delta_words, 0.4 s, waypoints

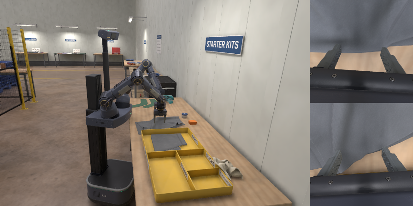R 58 689 1621, -3 99 11, 99 1 16, 80. L 63 689 1831, -1 100 5, -99 0 -15, 79. Base. Camera 1594, 1 30 95, 100 -2 0

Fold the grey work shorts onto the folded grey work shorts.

R right 14 down 4 away 13 tipnear 6 tipright 1 L left 26 down 2 away 13 tipnear 3 B500500500
